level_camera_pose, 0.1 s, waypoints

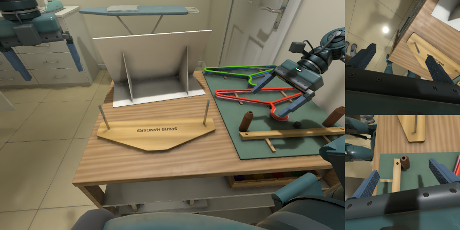R 297 300 385, -64 74 -19, -28 1 96, 110. L -310 196 380, 0 100 0, 91 0 41, 110. Base. Head -24 43. Camera 435, 0 68 73, 100 0 0
R574575346436574481472501596110 L423549345500600500591500541110 B500500500 E500500

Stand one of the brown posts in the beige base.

R573578346436574481472500596070 B500501499 E501500
